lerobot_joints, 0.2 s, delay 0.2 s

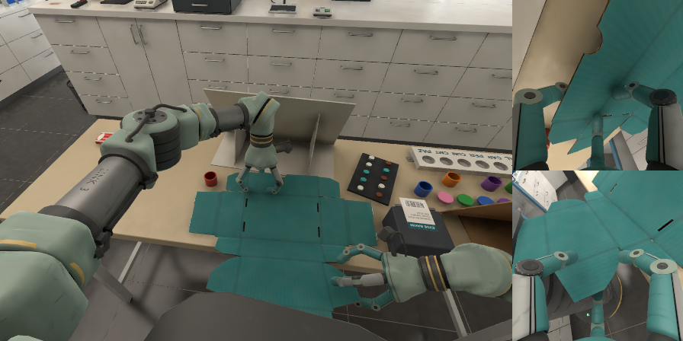R joints 60 62 -93 120 -75 36 -105, 352 -115 62, -3 82 -57, 51 -47 -71, 66, tips 0 -41 144, 36 20 144, -36 21 144. L joints 80 14 -96 52 -115 104 -107, 576 117 41, -23 -5 -97, -35 -93 13, 45, tips 0 30 133, 27 -15 133, -26 -15 132. Torso joints 423. Base. Camera 106 18 610, 68 16 -72, 23 -97 0
{"right_j1.pos": 60.4, "right_j2.pos": 62.2, "right_j3.pos": -93.4, "right_j4.pos": 119.6, "right_j5.pos": -75.2, "right_j6.pos": 36.3, "right_j7.pos": -104.7, "right_grip.pos": 46, "right_thumb_x.pos": 0.0, "right_thumb_y.pos": -40.6, "right_thumb_z.pos": 143.9, "right_index_x.pos": 35.9, "right_index_y.pos": 20.2, "right_index_z.pos": 143.5, "right_middle_x.pos": -35.7, "right_middle_y.pos": 20.6, "right_middle_z.pos": 143.7, "left_j1.pos": 80.3, "left_j2.pos": 14.2, "left_j3.pos": -95.9, "left_j4.pos": 52.5, "left_j5.pos": -114.7, "left_j6.pos": 104.4, "left_j7.pos": -106.5, "left_grip.pos": 31, "left_thumb_x.pos": 0.0, "left_thumb_y.pos": 29.9, "left_thumb_z.pos": 133.0, "left_index_x.pos": 26.6, "left_index_y.pos": -15.2, "left_index_z.pos": 132.7, "left_middle_x.pos": -26.1, "left_middle_y.pos": -15.3, "left_middle_z.pos": 132.1, "t1.pos": 422.9, "forward.pos": 0.0, "left.pos": 0.0, "turn_left.pos": 0.0}

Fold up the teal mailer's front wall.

{"right_j1.pos": 61.0, "right_j2.pos": 63.9, "right_j3.pos": -90.1, "right_j4.pos": 114.4, "right_j5.pos": -68.7, "right_j6.pos": 44.1, "right_j7.pos": -110.9, "right_grip.pos": 46, "right_thumb_x.pos": 0.0, "right_thumb_y.pos": -41.2, "right_thumb_z.pos": 142.9, "right_index_x.pos": 36.2, "right_index_y.pos": 20.2, "right_index_z.pos": 143.7, "right_middle_x.pos": -35.6, "right_middle_y.pos": 20.6, "right_middle_z.pos": 143.8, "left_j1.pos": 80.3, "left_j2.pos": 14.2, "left_j3.pos": -95.9, "left_j4.pos": 52.2, "left_j5.pos": -114.7, "left_j6.pos": 104.4, "left_j7.pos": -106.8, "left_grip.pos": 31, "left_thumb_x.pos": 0.0, "left_thumb_y.pos": 30.7, "left_thumb_z.pos": 132.7, "left_index_x.pos": 26.6, "left_index_y.pos": -15.0, "left_index_z.pos": 132.1, "left_middle_x.pos": -26.3, "left_middle_y.pos": -15.5, "left_middle_z.pos": 132.2, "t1.pos": 422.9, "forward.pos": 0.1, "left.pos": 0.0, "turn_left.pos": 0.0}
